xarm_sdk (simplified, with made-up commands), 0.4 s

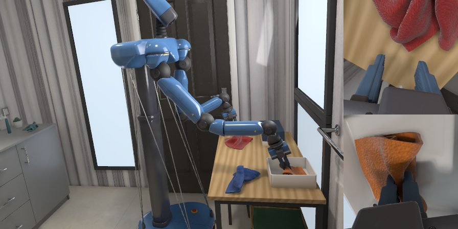R 711 -250 59, 36 4 -93, -93 -9 -36, 11. L 382 317 88, 22 8 -97, -91 -34 -24, 46. Base. Camera 639 -1604 712, -34 91 -25, 94 32 -11
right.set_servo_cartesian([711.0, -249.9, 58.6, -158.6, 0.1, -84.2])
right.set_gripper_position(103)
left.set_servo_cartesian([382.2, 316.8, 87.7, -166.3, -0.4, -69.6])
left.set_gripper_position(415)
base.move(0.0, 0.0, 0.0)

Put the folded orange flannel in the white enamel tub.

right.set_servo_cartesian([698.7, -251.8, 38.0, -166.4, 0.2, -84.2])
right.set_gripper_position(72)
left.set_servo_cartesian([382.3, 316.9, 87.6, -166.3, -0.4, -69.6])
base.move(0.0, 0.1, 0.0)
